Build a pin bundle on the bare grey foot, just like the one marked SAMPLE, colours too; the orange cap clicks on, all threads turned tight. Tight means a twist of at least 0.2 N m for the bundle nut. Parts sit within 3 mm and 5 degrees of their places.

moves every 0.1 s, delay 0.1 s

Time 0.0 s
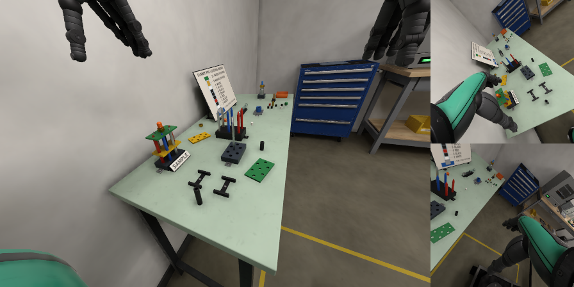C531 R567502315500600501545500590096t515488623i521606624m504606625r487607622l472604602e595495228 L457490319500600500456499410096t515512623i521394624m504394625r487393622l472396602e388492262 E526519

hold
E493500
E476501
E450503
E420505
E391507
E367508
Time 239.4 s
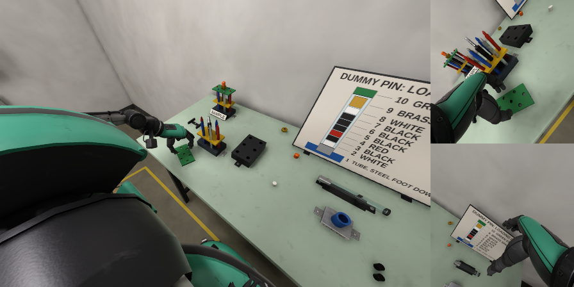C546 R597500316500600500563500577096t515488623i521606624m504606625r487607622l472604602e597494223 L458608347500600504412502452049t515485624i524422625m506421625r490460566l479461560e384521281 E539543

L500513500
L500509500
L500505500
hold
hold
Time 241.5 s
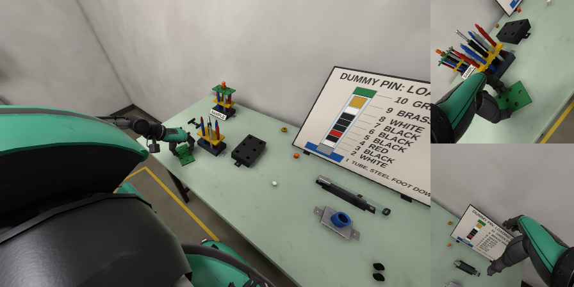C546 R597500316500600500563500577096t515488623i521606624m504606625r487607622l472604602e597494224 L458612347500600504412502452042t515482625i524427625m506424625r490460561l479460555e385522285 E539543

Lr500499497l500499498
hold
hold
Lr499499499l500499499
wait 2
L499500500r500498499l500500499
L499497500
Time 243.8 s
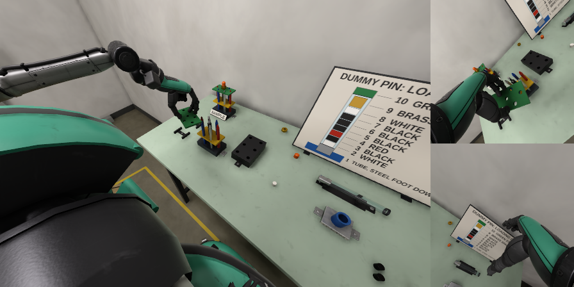C546 R597500316500600500563500577096t515488623i521606624m504606625r487607622l472604602e597494223 L472566352499600501421500439033t512477624i525423626m506434622r490457556l478458551e385519283 E539543

L542500517499486499500
L529504511500490499500
L515507505500494499500
L505506501
hold
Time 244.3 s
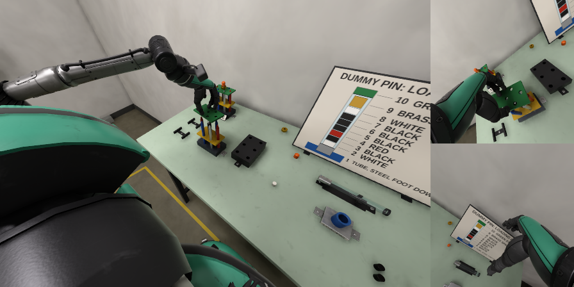C546 R597500316500600500563500577096t515488623i521606624m504606625r487607622l472604602e596494223 L488568358500600499434499425033t512477624i525423626m506434622r490457556l478458551e394523303 E539543

hold
hold
hold
L500499499501498500500
L499499498502495500500
L499499498502494500500
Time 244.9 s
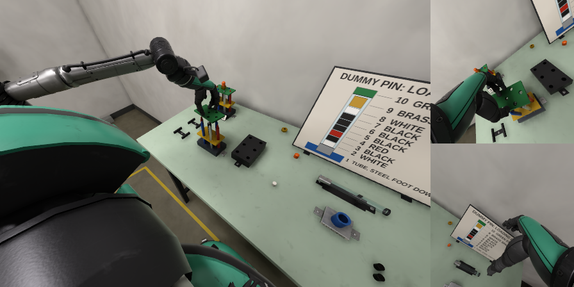C546 R597500316500600500563500577096t515488623i521606624m504606625r487607622l472604602e597494223 L488568358500600500434500424033t512477624i525423626m506434622r490457556l478458551e394523303 E539543

L499499498502494500500
L499499497501494500500
L499500498501494500500
hold
hold
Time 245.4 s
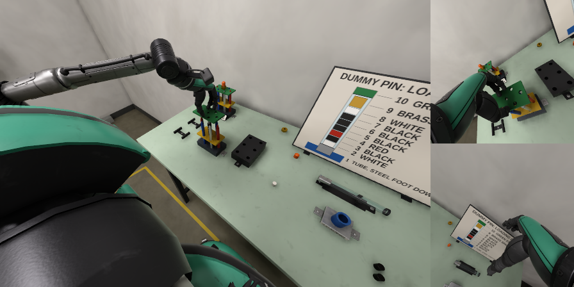C546 R597500316500600500563500577096t515488623i521606624m504606625r487607622l472604602e597494223 L487568357500600503443503418033t512477624i525423626m506434622r490457556l478458551e394523303 E539543

hold
L500499499500499501500
L500499498499497501500
L500500498499497501500
L500503499
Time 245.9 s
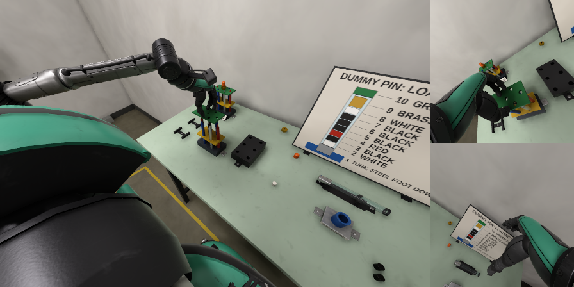C546 R597500316500600500563500577096t515488623i521606624m504606625r487607622l472604602e597494223 L487568356499600502446502416033t512477624i525423626m506434622r490457556l478458551e394523304 E539543

L500505500
L500505500
L500504500
L500505499
L500505499
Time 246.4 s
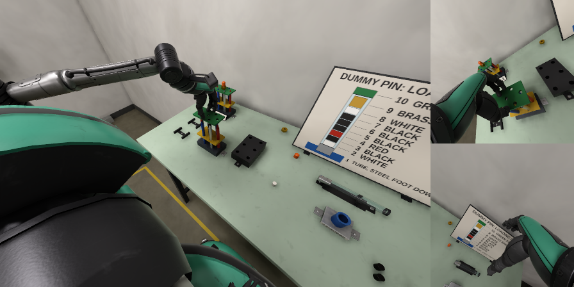C546 R597500316500600500563500577096t515488623i521606624m504606625r487607622l472604602e597494223 L487571356499600502447501415033t512477624i525423626m506434622r490457556l478458551e395523304 E539543

L500505499
L500505499
L500505500
L500504500
L500504500
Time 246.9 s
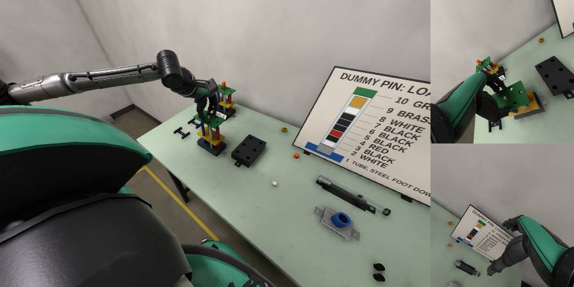C546 R597500316500600500563500577096t515488623i521606624m504606625r487607622l472604602e597494223 L487574356499600502447501415033t512476624i525423626m506434622r490457556l478458551e394523304 E539543

L500505499
L500505499
L500505500
L500505500
L500504500500498500500
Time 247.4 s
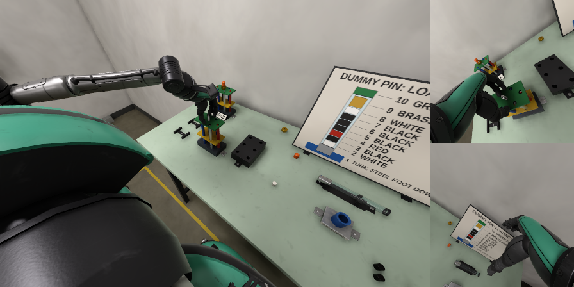C546 R597500316500600500563500577096t515488623i521606624m504606625r487607622l472604602e597494223 L487577356499600502447501415033t512476624i525423626m506434622r490457556l478458551e395523304 E539543

L500504499500497500500
L500503499500497500500
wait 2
L500500499
hold
Lt504486497i498514498m500499501r500500501l500500501
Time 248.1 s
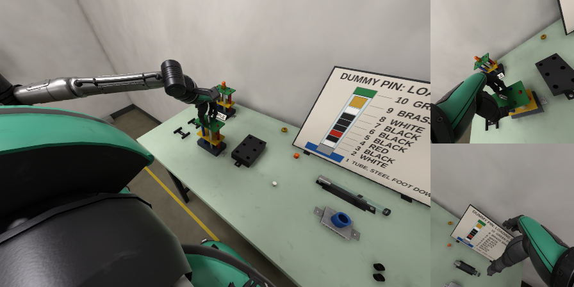C546 R597500316500600500563500577096t515488623i521606624m504606625r487607622l472604602e597494223 L487579356499600502450501413033t512476624i525423626m506434622r490457556l478458551e395523305 E539543

Lt503497499i498507499m500493502r500501502l501501503
Lt503508501i498498500m501486503r500501505l501502507
Lt503513501i499495500m501486502r500502505l501502505
Lt501513501m501488501
Lt500507500m500495500r500500502l500500502
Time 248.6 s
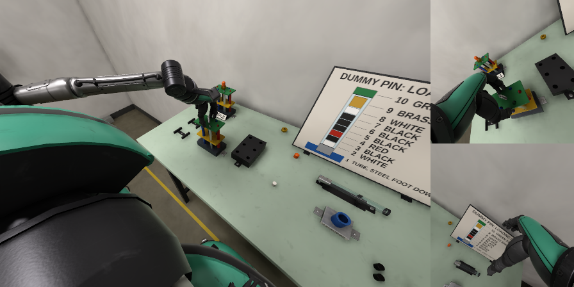C546 R597500316500600500563500577096t515488623i521606624m504606625r487607622l472604602e597494223 L487579356499600502450501414053t515487625i524418626m507419625r490459562l479461557e395523305 E539543

Lr500500502
Lm500501500r500500502l500500502
Lm500501500r500500502
Lr500500502
Ll501500501
Lr500501501
Lr500501501
L500495500
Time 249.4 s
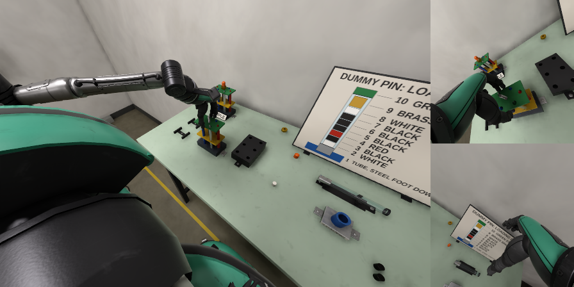C546 R597500316500600500563500577096t515488623i521606624m504606625r487607622l472604602e597494223 L487579356499600502450501414056t515489624i524417626m507418625r490459565l479461560e395523305 E539543

L500487500
L500477500
L500468500
L500468500
L500475499
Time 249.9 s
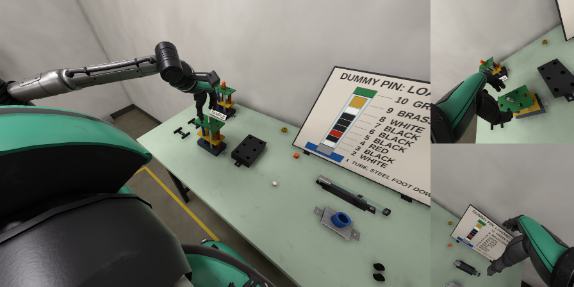C546 R597500316500600500563500577096t515488623i521606624m504606625r487607622l472604602e597494223 L487568356499600502450501413056t515489624i524417626m507418625r490460566l479461560e395523304 E539543

L500484500
L500493500
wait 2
Li499499500m500501500
Lt500505501i498493501m499512495
Lt500514500i495486500m498530480
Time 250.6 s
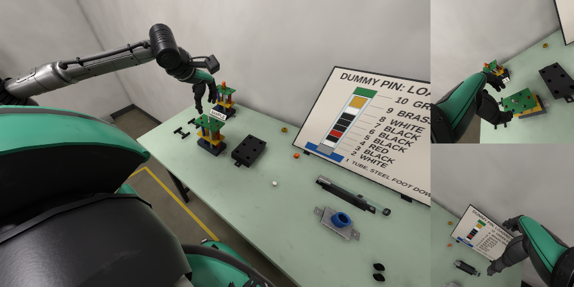C546 R597500316500600500563500577096t515488623i521606624m504606625r487607622l472604602e597494223 L487562356499600502450501414056t515489624i524417626m507418625r490460566l479461560e395523305 E539543

Lt500519499i494484499m499535462
Lt500518498i494484497m501525460
hold
hold
Lm500501494
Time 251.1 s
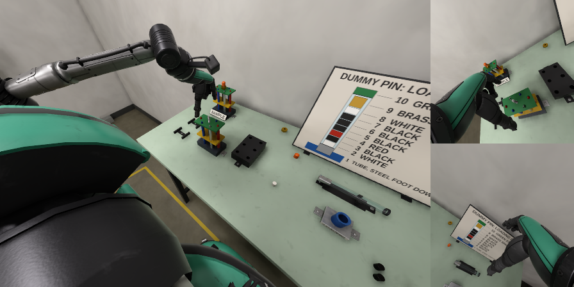C546 R597500316500600500563500577096t515488623i521606624m504606625r487607622l472604602e597494223 L487562356499600502450501414071t515511623i516395624m506457581r490460566l479461560e395523305 E539543

Lm500499495
L500494500t500495502i499505502
L500483500t500489502i499511502
L500469500t500489501i499511501
L500456500t500488500i500512500
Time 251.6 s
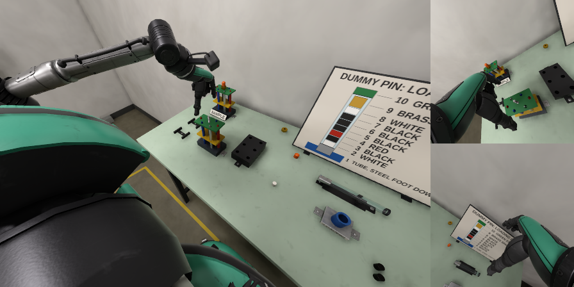C546 R597500316500600500563500577096t515488623i521606624m504606625r487607622l472604602e597494223 L487559356499600502450501414065t515507624i515399625m506456574r490460566l479461560e395523305 E539543

L503451500t500491500i500511500
L509454501t500489500i500512500
L519463504500502500500t500488500i500512500
L531475507499503500500t500490500i500510500e536505534
L542487510499504500500t500492500i500505500e543502534
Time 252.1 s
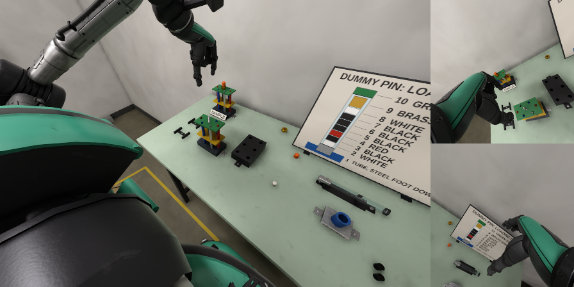C546 R597500316500600500563500577096t515488623i521606624m504606625r487607622l472604602e597494224 L491537357499600502449501414038t515490625i515419625m506456574r490460566l479461560e404525316 E539543

L550494512500505500500t500498500i500503500
L553499512500505500500t500498500i500501500
L555500512500505500500i500503500
L555501512501505500500t501494499i501508499m500500498r500500499l500500498
L555500512501505499500t500499500i500501500m500501500r500500501l500501500
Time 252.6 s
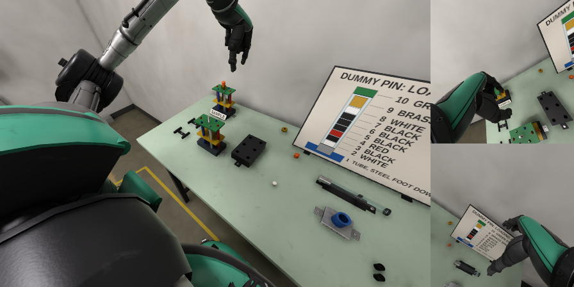C546 R597500316500600500563500577096t515488623i521606624m504606625r487607622l472604602e596494223 L520533363498600500441499419027t515483625i515425625m506456574r490460566l479461560e435526332 E539543

L554500512501505499500i500498500m500500501r500500501l500500501
L554500513500505499500r500500501l500500501
L555500513500505499500e548492501
L555501513501505499500e547491497
L554501513501505499500e547491493
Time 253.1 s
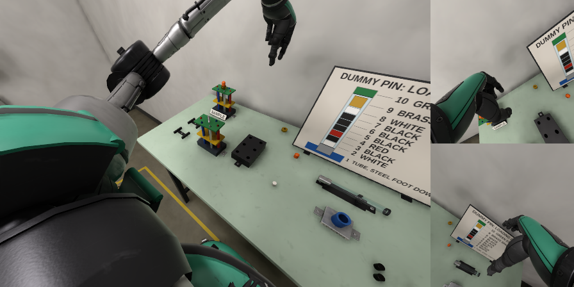C546 R597500316500600500563500577096t515488623i521606624m504606625r487607622l472604602e597494223 L546533369498600499434498425026t515482625i515425625m506456574r490460567l479461560e457524335 E539543

L553503512501505499500
L547509511501504498500
L537518510501503498500
L524531508501502499500
L512543505
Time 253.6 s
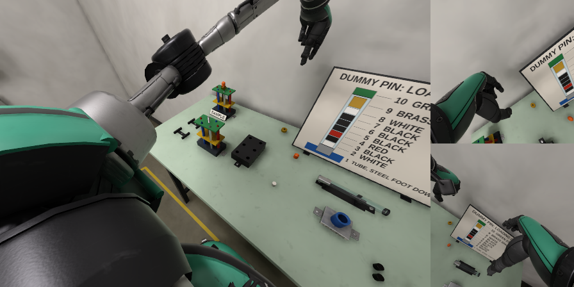C546 R597500316500600500563500577096t515488623i521606624m504606625r487607622l472604602e596494223 L572537374499600499428499430027t515482625i515425625m506456575r490460567l479461560e481521329 E539543

L504552503
L500555502500500499500
L500556501e488527503
L500556500e490524502
L500556500e492524500
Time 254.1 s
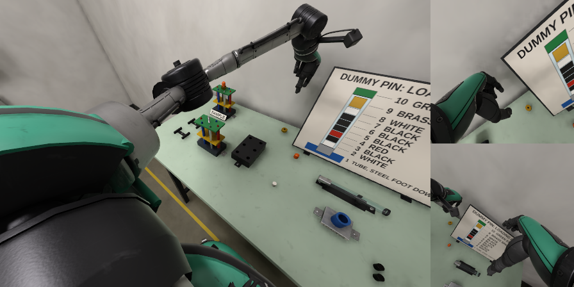C546 R597500316500600500563500577096t515488623i521606624m504606625r487607622l472604602e597494223 L575563375499600500427499431027t515482625i515425625m506456575r490460567l479461560e480534330 E539543

L500555500e495524498
L499555500e497523496
L500553500e498522494
L500544500e501518495
L500533500e501513496
